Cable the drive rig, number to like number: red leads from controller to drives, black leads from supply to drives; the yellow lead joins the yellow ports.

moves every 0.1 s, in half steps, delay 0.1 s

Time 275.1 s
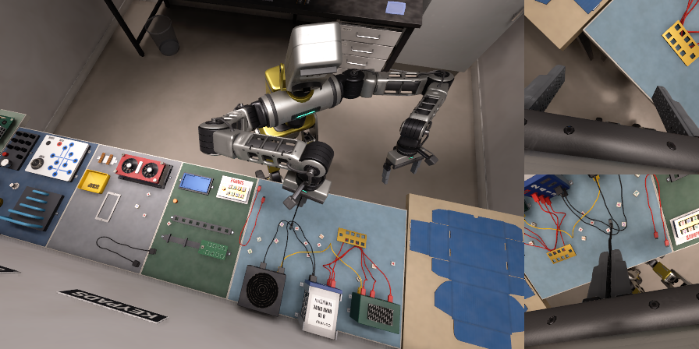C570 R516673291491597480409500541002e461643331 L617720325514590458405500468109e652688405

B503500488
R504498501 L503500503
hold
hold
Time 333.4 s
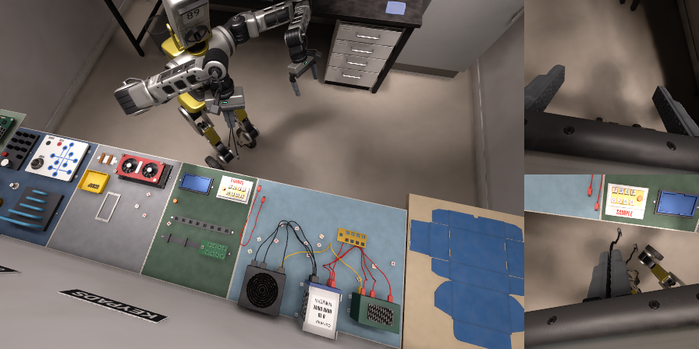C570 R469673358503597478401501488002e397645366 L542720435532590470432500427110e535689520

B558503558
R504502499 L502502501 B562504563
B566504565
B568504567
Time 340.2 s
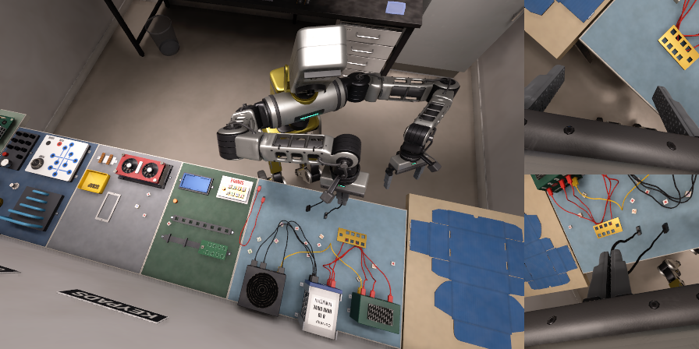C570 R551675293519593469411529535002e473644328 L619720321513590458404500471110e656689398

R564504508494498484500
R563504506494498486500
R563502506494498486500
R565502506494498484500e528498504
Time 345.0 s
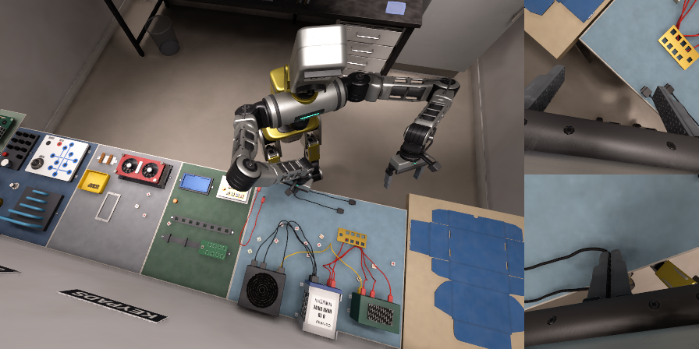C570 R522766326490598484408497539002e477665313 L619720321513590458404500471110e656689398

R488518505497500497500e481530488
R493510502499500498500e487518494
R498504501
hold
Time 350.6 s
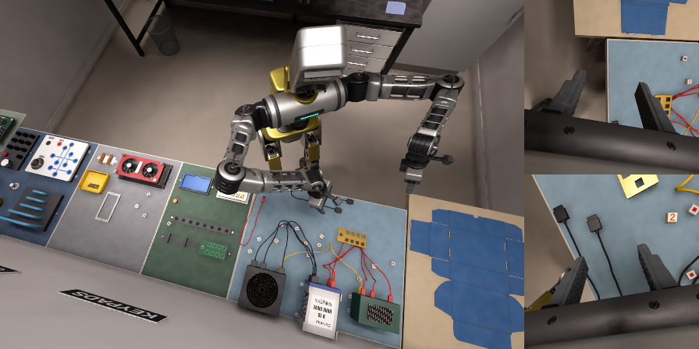C570 R555747308538591482456500410063e467669312 L629723320527592470459483410062e654683396

R541524523499478498500 L521500506497478503500
R527514514499486498500 L513498504498484501500
R511506505501492498500 L506500502
L502500501500498500497
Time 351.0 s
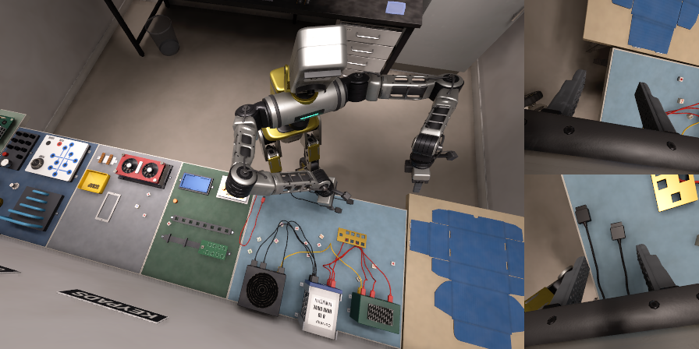C570 R563752312542590487470500405060e475673310 L633723321530592473474481406062e655683397

hold
R500500500
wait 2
R508512494500502500493
R516526488500504500479
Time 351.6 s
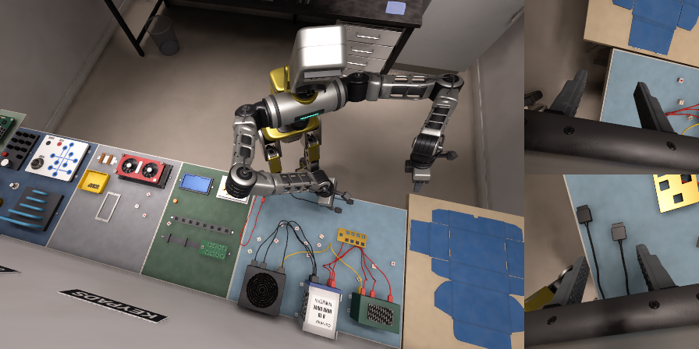C570 R563752312542590488471500404060e475673310 L634723321530592473474481405059e655683397

R525542480498504499500
R528552477498506499495
R524552482
R516548488500502500500e528528496
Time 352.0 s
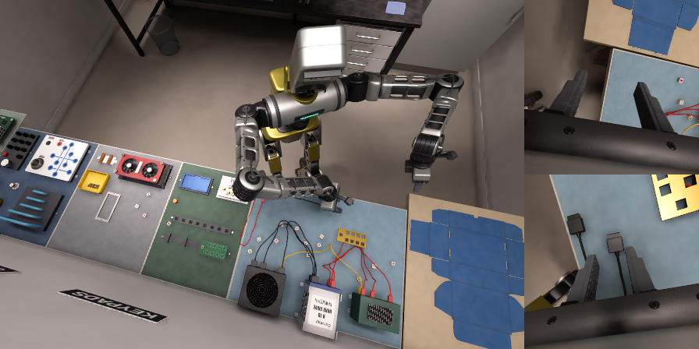C570 R568760308542590485468500405034e481679308 L633723321530592473474481405059e655683397

R506538493
R501526498
R500516500
R500510500
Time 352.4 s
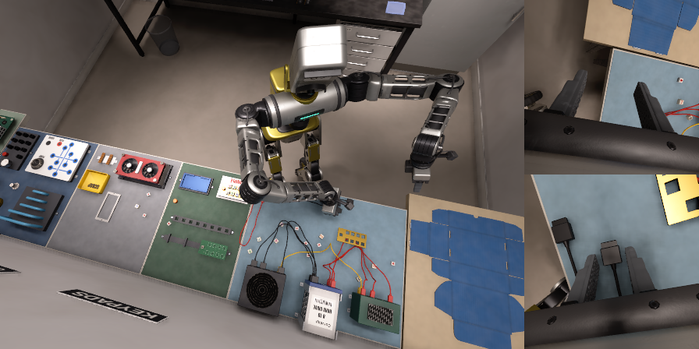C570 R570769306541590485467500406034e485684307 L633723321530592473474481405059e655683397

hold
hold
R499504502499502502466
hold
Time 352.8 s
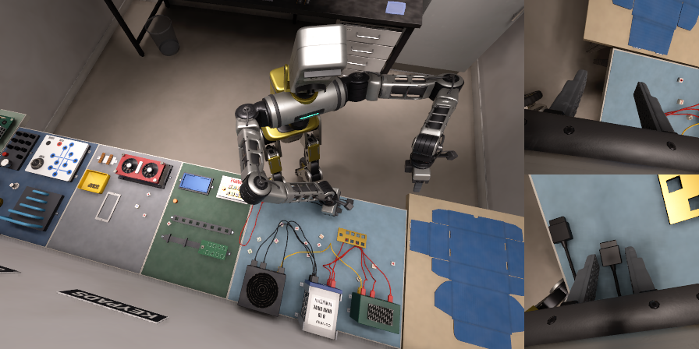C570 R570770306542590485467500406034e485685307 L633723321530592473474481405059e655683397

R498504499
hold
R499504498500500500500
hold
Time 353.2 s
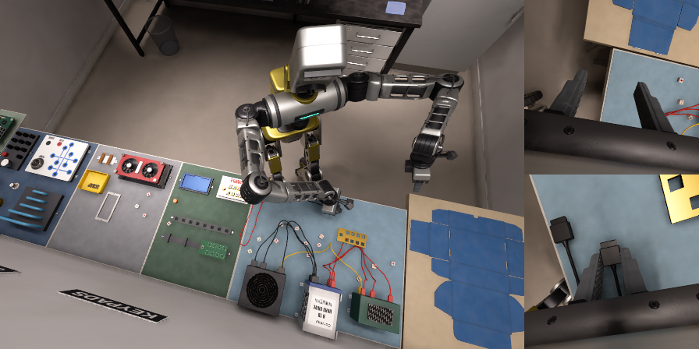C570 R570770307541590485466500406023e485685307 L633723321530592473474481405059e655683397

hold
R497496497
R495486496
R487466494500506500500 L500500500500502500500
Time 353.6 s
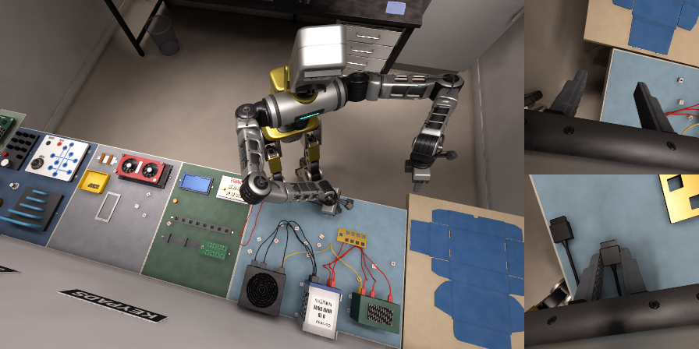C570 R570770306541590485466500406023e485685307 L633723321530592473474481405059e655683397

R476452489500514500500 L498500499
R464450479502520501500e467464507 L494502500500502500500
R459456469502526501500e464464508 L488504499501502498500
R457470460499532502500 L484508499
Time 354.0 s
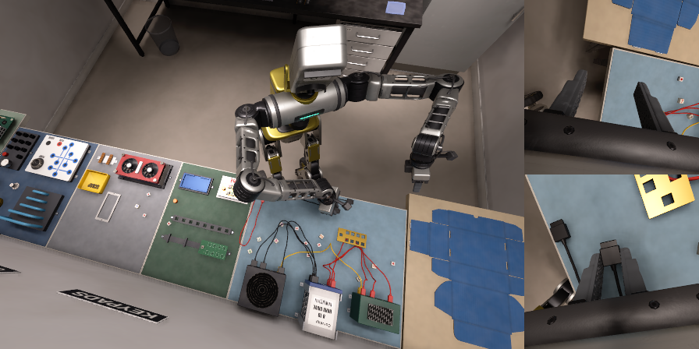C570 R565761304540590481458500409023e479679308 L633723321529592473473481406059e655683397

R459484457499534502500 L482510499502500499500e495490488
R461490455500534500500 L480512498
R461490455500534500500 L478510498502500499500
R459492457500534500500 L475512499
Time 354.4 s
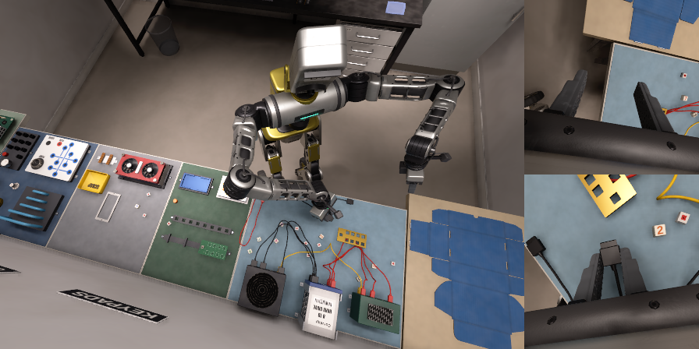C570 R556756295533590472436500423023e472675309 L629725321530592474472482406059e654682394

R454494457500534500500 L475512499502500499500
R446494463500534500500e471490506 L473514498
R438496469500534500500e468488509 L470516497502500499500
R435498473499534502500 L467516499503500497500
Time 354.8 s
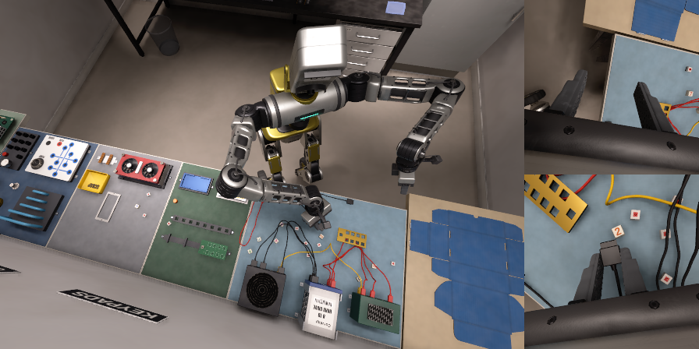C570 R545754286525590465419500442023e466674310 L624728321531592475472484405059e652681390

R435498475499534502500 L467516499
R436498477500532500500 L465516498502498499500
R440498478500530500500 L461520497502498499500
R453498482500524500500e467512505 L451524496505500497500
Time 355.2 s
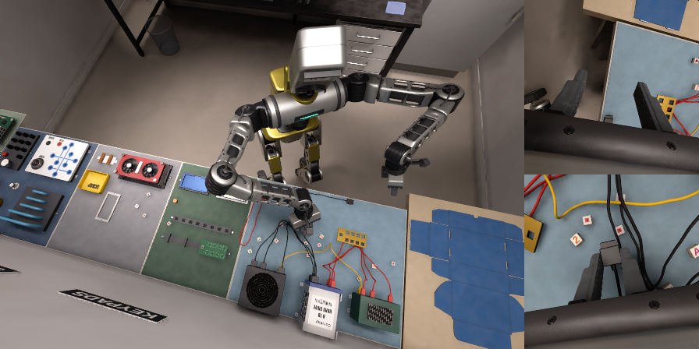C570 R531754280515590459407500464023e458673312 L616731320533592477472486405059e650681383

R470500489498516499500e477518501 L438532497506500495500
R485500494e487512500 L424538495506498495500
R496500499500502500500 L416542494507498496500
L414542496507498496500
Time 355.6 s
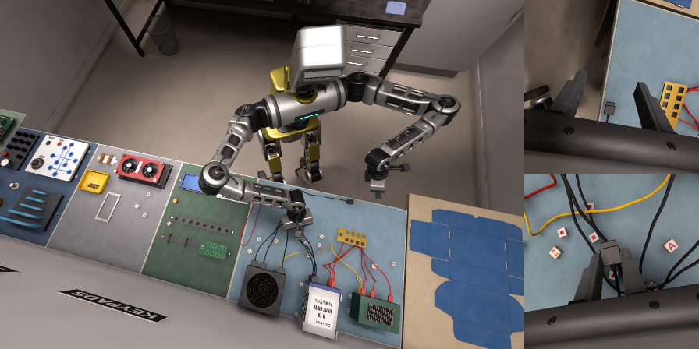C570 R524754278510590457403500477023e453676313 L603738319536591481473491404059e642681370

L414542496506498493500e428510425
L416542496506498493500e426510432
L422538496507498496500
L440528497
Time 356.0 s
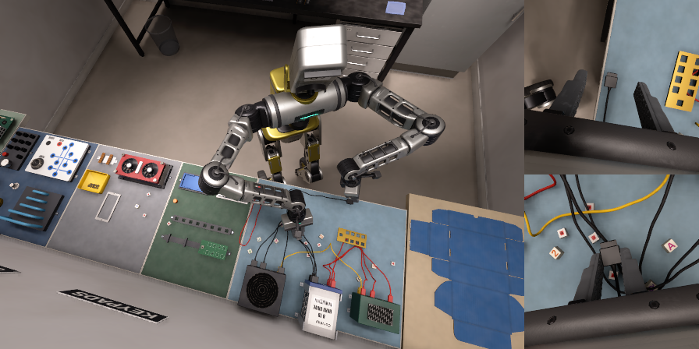C570 R524753278510590457403500477023e453676313 L584747319541590486474497403059e627684354

L463518498502500499500
L484508499
hold
L501500498
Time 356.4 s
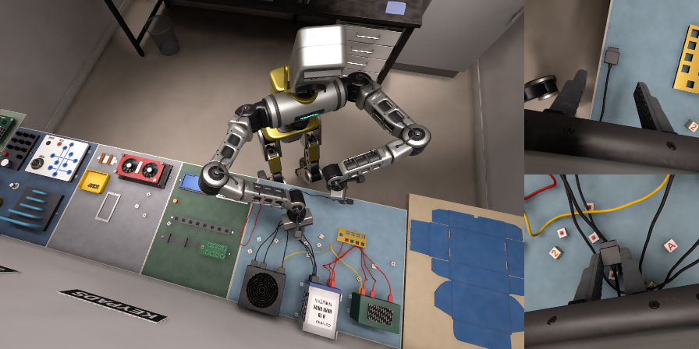C570 R524753278510590457403500477023e453676313 L575752318543590489475500403059e618687348

hold
L502502499500500500492
L509512498
L520526495500500500484
L531542493
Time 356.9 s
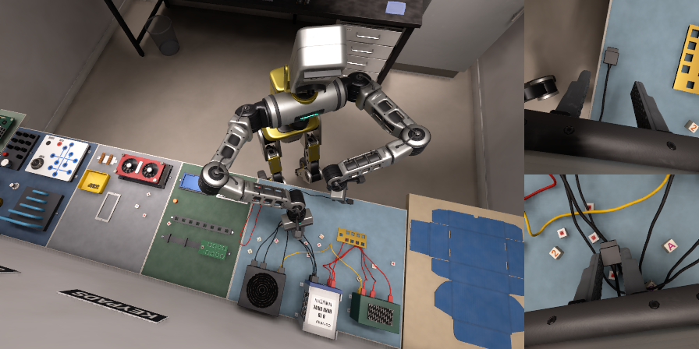C570 R524753278510590457403500477023e453676313 L575753318542590489475500403051e618687348

L538552490500500500495
L532552491
L520548495
L507538498
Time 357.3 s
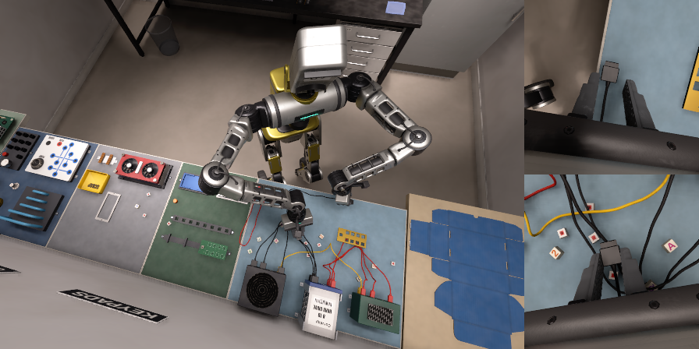C570 R524753278510590457403500477023e453676313 L583763316543590489475501403030e622693350

L502526499e495510496
L500516500e497504497
L498510501e496500499
L500506500e502504501
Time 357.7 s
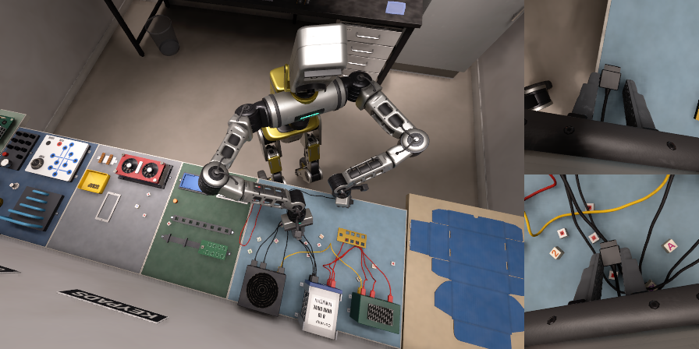C570 R524753278510590457403500477023e453675313 L584769316543590489475500403030e622696350

Le500502500
hold
hold
L500502500
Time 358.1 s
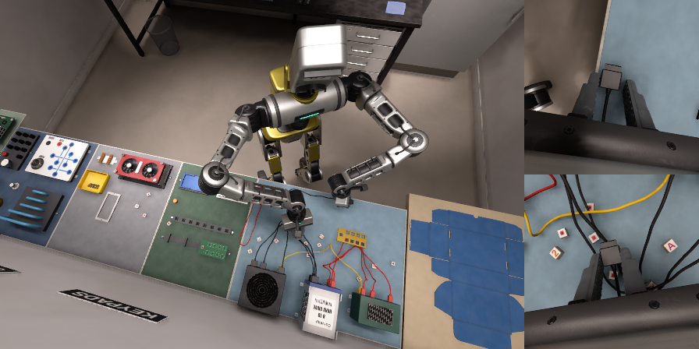C570 R524753278510590457403500477023e453676313 L584770316543590489475500403030e622696349

hold
L500504500
hold
hold
L500504500499500502470
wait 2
L500504500500500500500
